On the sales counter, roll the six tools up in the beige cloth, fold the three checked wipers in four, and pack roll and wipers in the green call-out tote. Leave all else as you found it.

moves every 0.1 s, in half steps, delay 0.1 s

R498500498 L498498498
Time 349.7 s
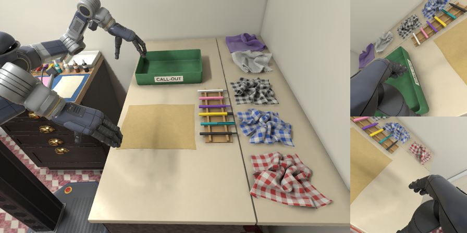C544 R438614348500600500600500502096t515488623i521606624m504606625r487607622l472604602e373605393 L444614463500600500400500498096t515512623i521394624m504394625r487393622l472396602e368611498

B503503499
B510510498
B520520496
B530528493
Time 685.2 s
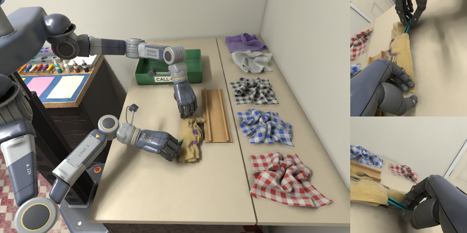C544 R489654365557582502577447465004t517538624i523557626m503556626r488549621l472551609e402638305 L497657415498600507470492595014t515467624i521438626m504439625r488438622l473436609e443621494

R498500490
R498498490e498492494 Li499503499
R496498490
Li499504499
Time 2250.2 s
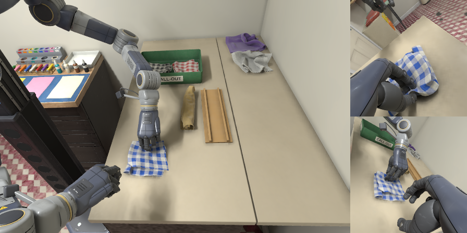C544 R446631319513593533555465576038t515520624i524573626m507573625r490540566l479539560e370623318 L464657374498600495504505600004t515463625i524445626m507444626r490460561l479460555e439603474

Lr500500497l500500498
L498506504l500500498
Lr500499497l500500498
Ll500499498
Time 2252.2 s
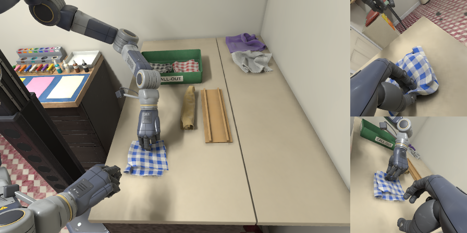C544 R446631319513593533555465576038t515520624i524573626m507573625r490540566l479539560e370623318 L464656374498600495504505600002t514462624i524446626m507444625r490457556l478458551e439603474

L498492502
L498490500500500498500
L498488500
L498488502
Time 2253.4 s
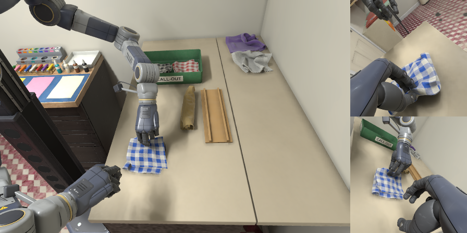C544 R446631319513593533555465576038t515520624i524573626m507573625r490540566l479539560e370623318 L464649374498600496505504600000t514461624i524447626m506445625r490457556l478458551e441601474

L498484502
L498484504
L498482504
L498482502
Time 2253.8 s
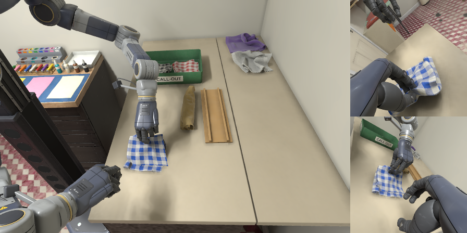C544 R446631319513593533555465576038t515520624i524573626m507573625r490540566l479539560e370623318 L464646374498600496505504600000t514461624i524447626m506445625r490457556l478458551e442599475

L498484502e508488500
L498484502
L500486502
L498488502
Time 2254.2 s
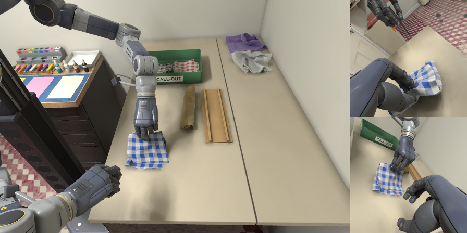C544 R446631319513593533555465576038t515520624i524573626m507573625r490540566l479539560e370623318 L464643374498600496505504600000t514461624i524447626m506445625r490457556l478458551e443597475

L498490502
L498494502
L498496502
hold
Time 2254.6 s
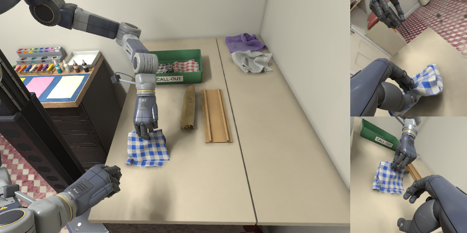C544 R446631319513593533555465576038t515520624i524573626m507573625r490540566l479539560e370623318 L464641374498600496505504600000t514461624i524447626m506445625r490457556l478458551e443596475

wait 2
L498498502
L498494502
L498488504500498500500
L498484504
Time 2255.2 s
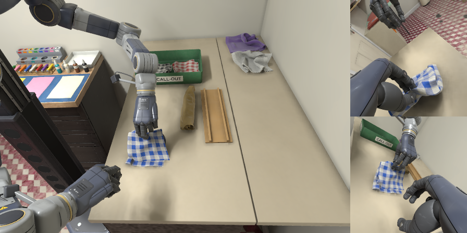C544 R446631319513593533555465576038t515520624i524573626m507573625r490540566l479539560e370623318 L464640374498600496505504600000t514461624i524447626m506445625r490457556l478458551e443596475

L498482504
L498480502
L500480502
L498478504500498500500
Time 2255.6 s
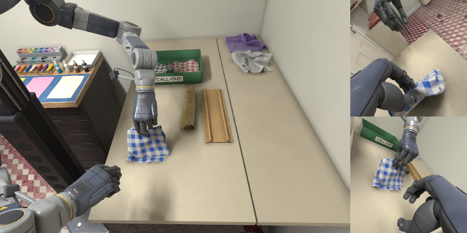C544 R446631319513593533555465576038t515520624i524573626m507573625r490540566l479539560e370623318 L464637374498600496504504600000t514461624i524447626m506445625r490457556l478458551e444595475

L498478504
L500478504
L500478502498498500500
L498480502
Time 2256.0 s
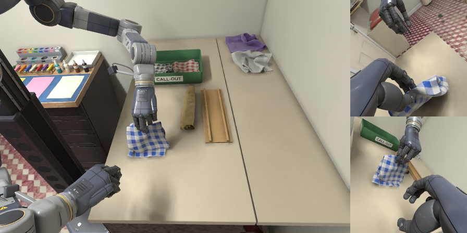C544 R446631319513593533555465576038t515520624i524573626m507573625r490540566l479539560e370623318 L464632375498600496503504600000t514461624i524447626m506445625r490457556l478458551e445593476

L498480504e506484502
L498478504
L500478504
L500478504500498500500
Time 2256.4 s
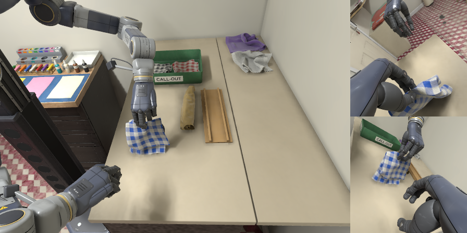C544 R446631319513593533555465576038t515520624i524573626m507573625r490540566l479539560e370623318 L464628375498600495502505600000t514461624i524447626m506445625r490457556l478458551e446590476

L498480504
L500480504500498500500
L502478508500496500500
L503478514498496500500
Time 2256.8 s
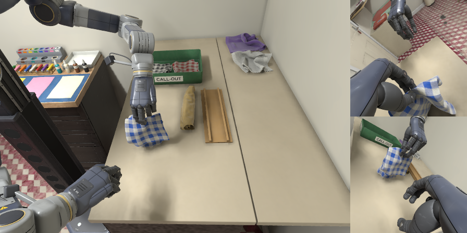C544 R446631319513593533555465576038t515520624i524573626m507573625r490540566l479539560e370623318 L465623375498600495501505600000t514461624i524447626m506445625r490457556l478458551e447588476

L507478524498494500500
L511478530500490500500
L511478534500488500500
L513478537498488500500
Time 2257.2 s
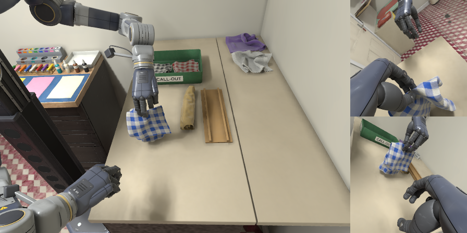C544 R446631319513593533555465576038t515520624i524573626m507573625r490540566l479539560e370623318 L467618379498600494496506600000t514461624i524447626m506445625r490457556l478458551e446587480

L515478539498488500500e495490534
L515478539500486500500
L513478539500486498500
L513478539498488498500
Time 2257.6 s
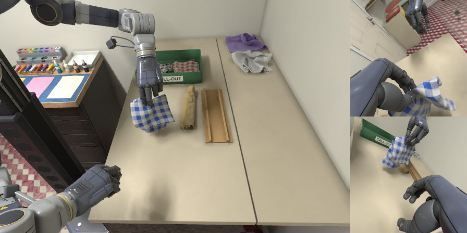C544 R446631319513593533555465576038t515520624i524573626m507573625r490540566l479539560e370623318 L470614387499600493486506599000t514461624i524447626m506445625r490457556l478458551e445585488

L515478539498488500500
L515478539498488500500
L515478539500486500500
L513480539500486500500
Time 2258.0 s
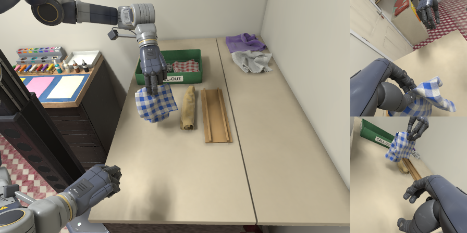C544 R446631319513593533555465576038t515520624i524573626m507573625r490540566l479539560e370623318 L474609396501600492476508597000t514461624i524447626m506445625r490457556l478458551e443585494

L515482539498488500500
L518482543498486500500e487492530
L520486547498484498500e485492531
L520490549498484498500e481500533
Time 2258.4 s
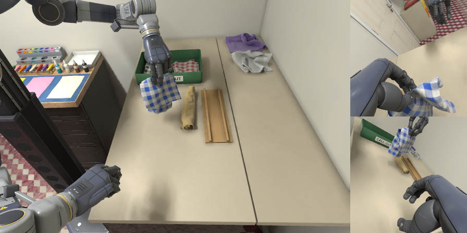C544 R446631319513593533555465576038t515520624i524573626m507573625r490540566l479539560e370623318 L478605404501600491466509594000t514461624i524447626m506445625r490457556l478458551e440584500

L522492551498484498500
L524492551498484498500
L524492551496484498500
L524494553496482498500
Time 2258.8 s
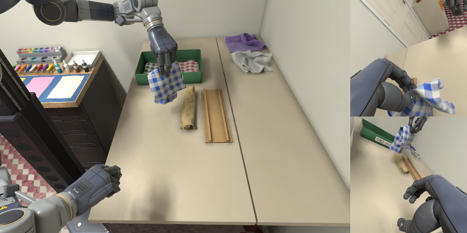C544 R446631319513593533555465576038t515520624i524573626m507573625r490540566l479539560e370623318 L483603415504599490455511588000t514461624i523447625m506445625r490457556l478458551e435584507

L524494553498482498500
L524492553498484498500e481498523
L526492553498484498500e481496523
L524494551498482498500e481500519
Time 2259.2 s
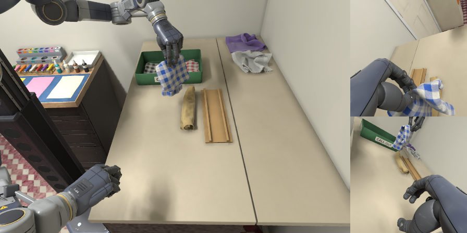C544 R446631320513593533555465576038t515520624i524573626m507573625r490540566l479539560e370623318 L489602427507599488443514581000t514461624i523447625m506445625r490457556l478458551e430585513

L524494551498482498500e481502517
L524494553498482498500e481502517
L524492553498482498500e481502517
L524492551496484498500e483502513
